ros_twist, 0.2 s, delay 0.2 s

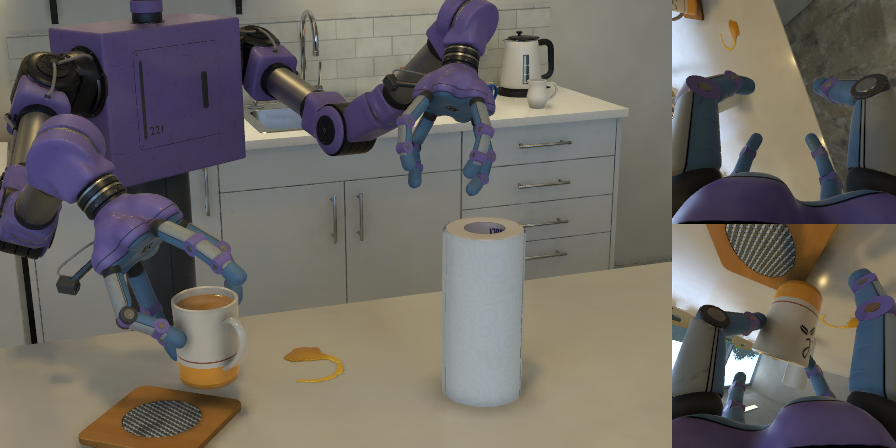R 816 -530 1149, 68 22 -70, -5 97 26, 75, tips 0 -46 178, 115 0 177, 0 49 178, -116 0 177. L 768 7 1216, 20 -50 -84, -94 15 -31, 113, tips 0 66 179, 66 0 179, 0 -66 179, -66 0 179. Camera 1782 -1286 1633, -67 69 -29, 72 69 -2

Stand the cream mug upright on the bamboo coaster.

right_twist: {linear: {x: 0.004, y: -0.103, z: 0.000}, angular: {x: 0.03, y: 0.01, z: -0.15}}
right_gripper: {position: 0.060}
right_thumb: {thumb_x: 0.000, thumb_y: 0.000, thumb_z: 0.000}
right_index: {index_x: 0.000, index_y: 0.000, index_z: 0.000}
right_middle: {middle_x: 0.000, middle_y: 0.000, middle_z: 0.000}
right_ring: {ring_x: 0.000, ring_y: 0.000, ring_z: 0.000}
left_twist: {linear: {x: 0.000, y: 0.000, z: 0.000}, angular: {x: 0.00, y: 0.00, z: 0.00}}
left_gripper: {position: 0.112}
left_thumb: {thumb_x: 0.000, thumb_y: 0.000, thumb_z: 0.000}
left_index: {index_x: 0.000, index_y: 0.000, index_z: 0.000}
left_middle: {middle_x: 0.000, middle_y: 0.000, middle_z: 0.000}
left_ring: {ring_x: 0.000, ring_y: 0.000, ring_z: 0.000}
